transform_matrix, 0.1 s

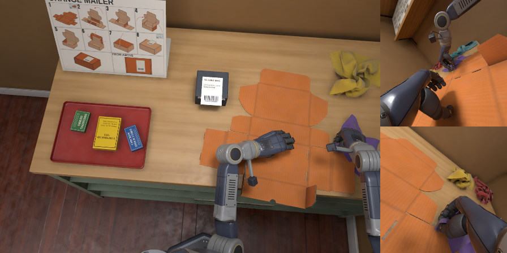R 689 -219 878, -1 0 -100, 100 10 -1, 4, tips 13 36 124, 21 53 125, 4 56 125, -12 50 122, -28 51 109. L 589 -29 894, 33 -41 -85, -53 67 -53, 52, tips 15 -14 124, 21 -80 125, 4 -81 125, -12 -81 122, -27 -83 110. Base. Camera 191 168 1941, 32 12 -94, 37 -93 1
right matrix: -0.098 0.995 -0.006 0.689 0.995 0.098 -0.001 -0.219 -0.001 -0.006 -1.000 0.878; gripper: 0.004; thumb: 0.013 0.036 0.124; index: 0.021 0.053 0.125; middle: 0.004 0.056 0.125; ring: -0.012 0.050 0.122; little: -0.028 0.051 0.109
left matrix: -0.782 -0.529 0.331 0.589 -0.624 0.665 -0.410 -0.029 -0.003 -0.527 -0.850 0.894; gripper: 0.052; thumb: 0.015 -0.014 0.124; index: 0.021 -0.080 0.125; middle: 0.004 -0.081 0.125; ring: -0.012 -0.081 0.122; little: -0.027 -0.083 0.110
base: 0.000 0.000 0.000

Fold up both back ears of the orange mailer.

right matrix: -0.098 0.995 -0.004 0.695 0.995 0.098 -0.002 -0.223 -0.002 -0.004 -1.000 0.879; gripper: 0.002; thumb: 0.015 0.037 0.124; middle: 0.004 0.055 0.125; little: -0.027 0.052 0.109
left matrix: -0.783 -0.529 0.328 0.588 -0.622 0.667 -0.410 -0.028 -0.002 -0.525 -0.851 0.886; gripper: 0.066; thumb: 0.015 0.001 0.123
